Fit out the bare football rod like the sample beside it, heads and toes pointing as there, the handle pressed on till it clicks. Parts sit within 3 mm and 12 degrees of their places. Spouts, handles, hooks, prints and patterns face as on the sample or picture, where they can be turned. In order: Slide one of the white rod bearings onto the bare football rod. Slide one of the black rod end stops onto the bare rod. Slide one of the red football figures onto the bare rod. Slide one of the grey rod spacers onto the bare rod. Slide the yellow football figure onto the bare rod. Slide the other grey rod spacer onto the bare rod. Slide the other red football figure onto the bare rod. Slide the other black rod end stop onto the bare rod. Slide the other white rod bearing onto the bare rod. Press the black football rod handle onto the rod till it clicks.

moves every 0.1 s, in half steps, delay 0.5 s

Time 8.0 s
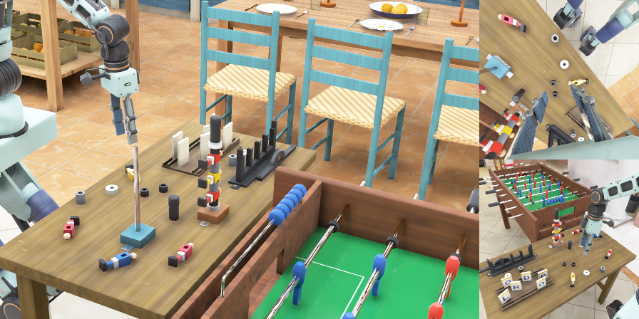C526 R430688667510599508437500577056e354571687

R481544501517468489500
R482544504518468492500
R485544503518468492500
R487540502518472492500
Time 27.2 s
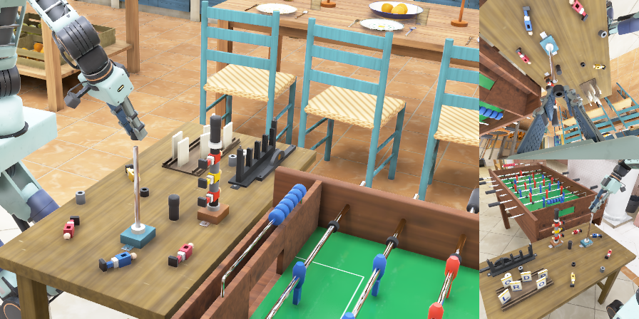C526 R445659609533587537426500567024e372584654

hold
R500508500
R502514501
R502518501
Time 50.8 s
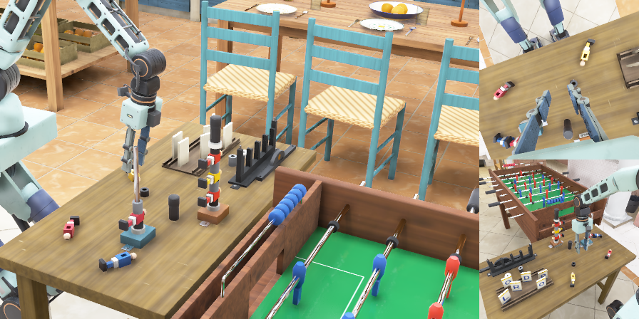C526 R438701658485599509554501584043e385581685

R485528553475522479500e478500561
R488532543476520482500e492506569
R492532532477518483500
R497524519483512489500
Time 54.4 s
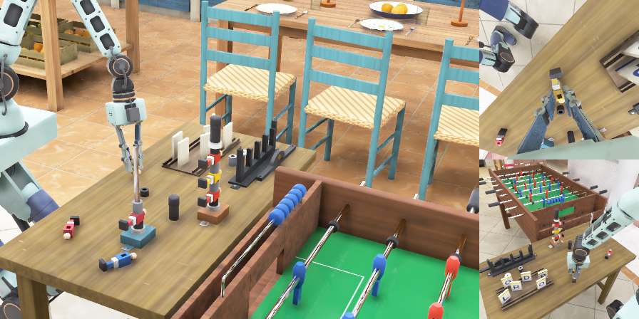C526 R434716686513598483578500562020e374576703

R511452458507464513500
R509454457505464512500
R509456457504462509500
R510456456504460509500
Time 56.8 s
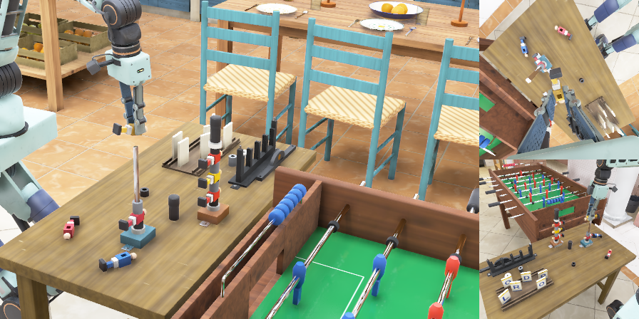C526 R444661624510599510429500571020e370577673

R502506471508484493500
R502508483506490497500
R501504494
hold
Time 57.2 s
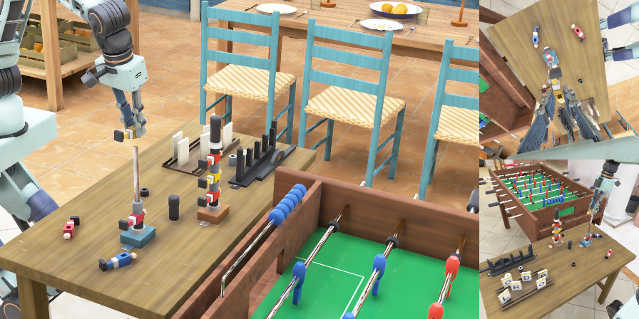C526 R444658613514596523416500554020e374581663

hold
hold
R500506500
R500514500500502500500
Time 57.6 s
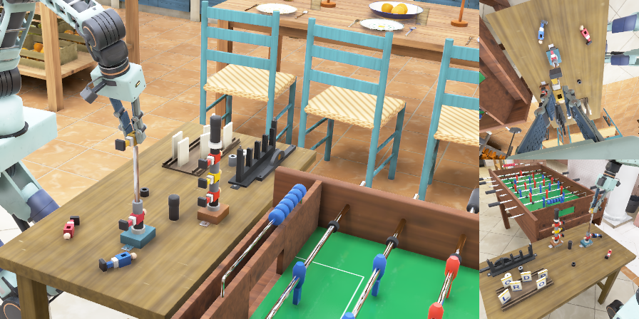C526 R445660608515594531411500545020e378587654

R500518500
R498520499
R500526500
R500536500
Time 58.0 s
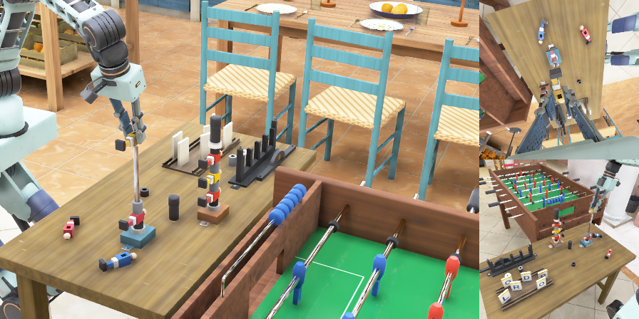C526 R445660608516594530411500545020e378587654

R500556500
R500576500
R500594500
R500600500
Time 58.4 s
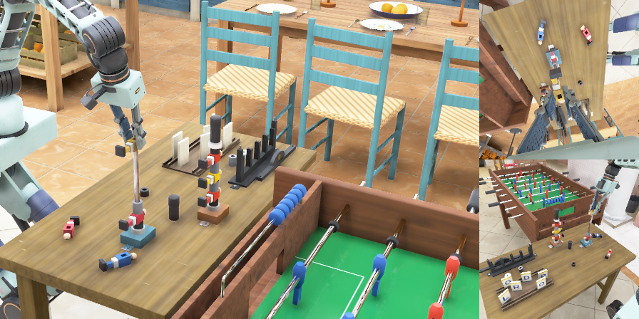C526 R445665608516594530411500546020e378587654

R500590500
R500572500e519518490
R500550500
R499530502
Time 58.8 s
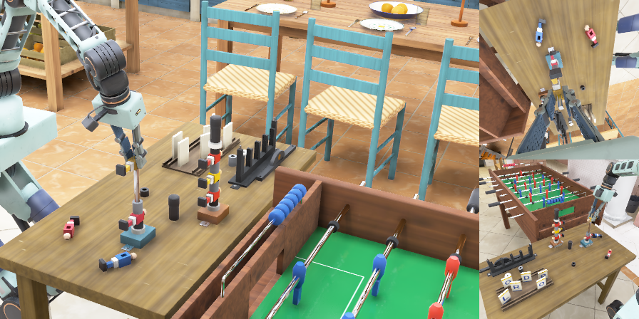C526 R445678608516594530411500546020e379588652

R500512500
hold
hold
R500502500500500500515
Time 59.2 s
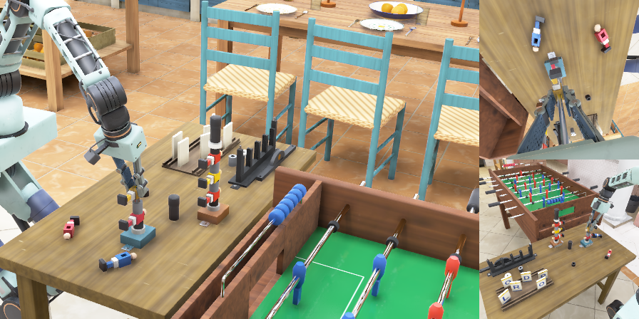C526 R445697608516594530411500546020e384594648

hold
hold
hold
hold
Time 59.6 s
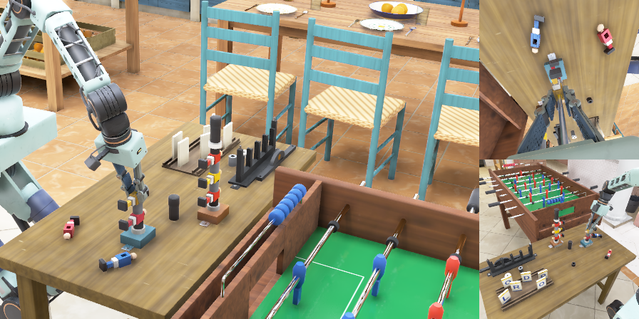C526 R445699608516594530411500546020e384594648

hold
R494492490
R487480477
R478464456500502500500
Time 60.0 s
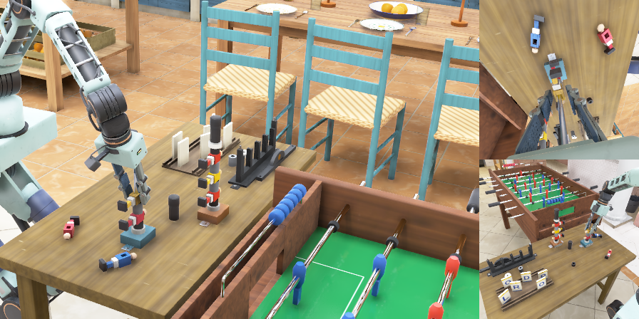C526 R445699608516594530411500546035e384594648

R471450444500506500512
R472428446499512502500
R483410464497518501500
R498400495497520501500
R511400522498520504500
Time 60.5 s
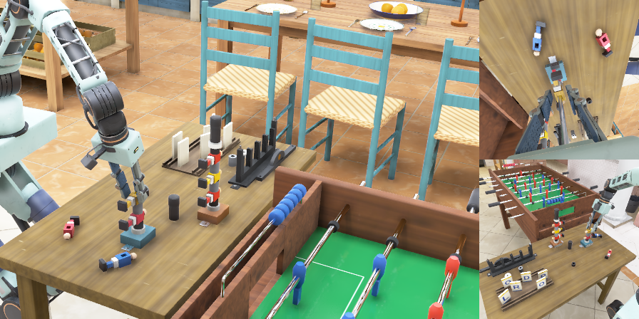C526 R443696605516594530411500546035e383594647

R524408545498520504500
R532418558496520503500
R537430570498520504500
R541440579498520504500
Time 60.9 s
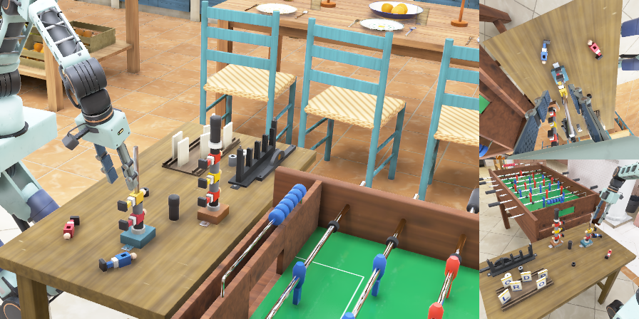C526 R438676595519595526418501557047e377590648

R546456587498520504500
R548466592499520502500
R550478593499520502500
R549488595498520504500
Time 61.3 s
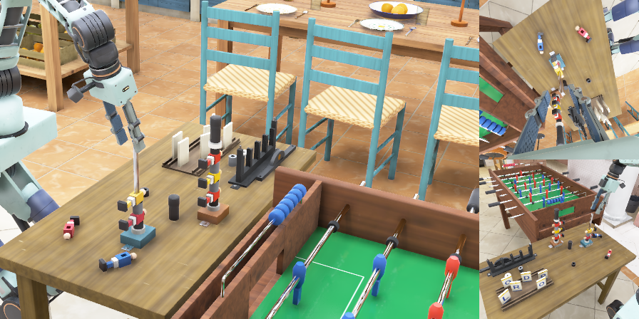C526 R445657608521596521428501569047e374582660

R551500596498520504500
R551508596499522502500
R551518596499522502500
R549524590498520504500
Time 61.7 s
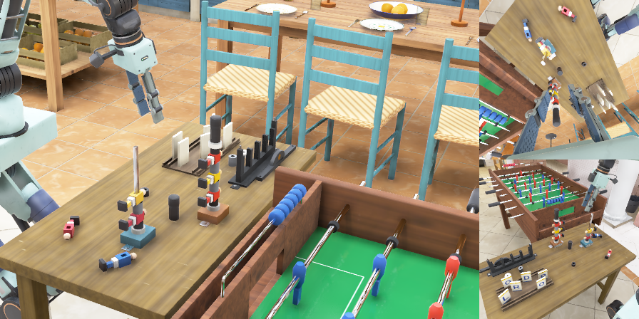C526 R455650627522596516439501579047e372578671

R549534590500520504500
R549540590501520503500
R546544587499520502500e530510532
R545550586499522502500
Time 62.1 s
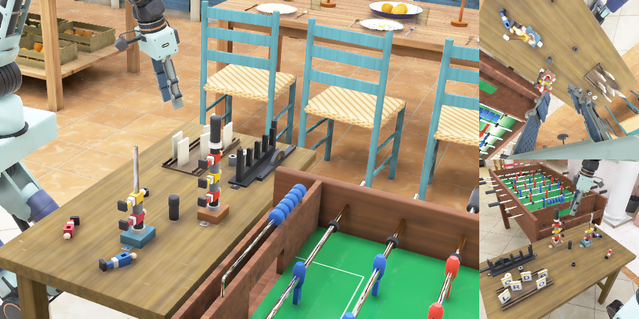C526 R466651648522597511453501588047e372576679

R543556585499522502500
R541560579499520502500
R541562575499520502500
R541568575501520503500
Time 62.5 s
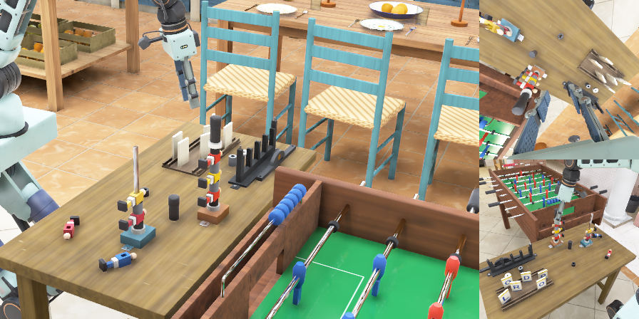C526 R477659668521597507467500594047e378578685

R541570572501520503500
R538574568499522502500
R537576566499522502500
R535580562501520503500
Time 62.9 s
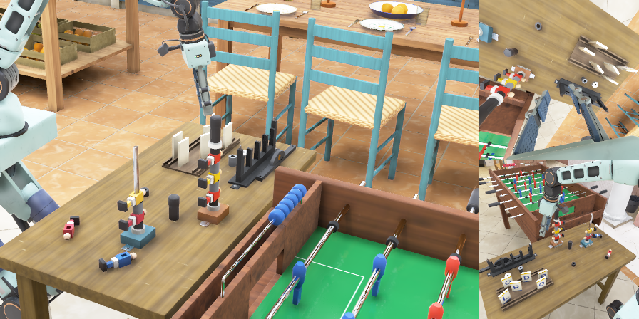C526 R485670684520598504480500598047e385581690

R534582559501520503500
R530586557501520503500
R526582548499518502500
R523576537500516500500
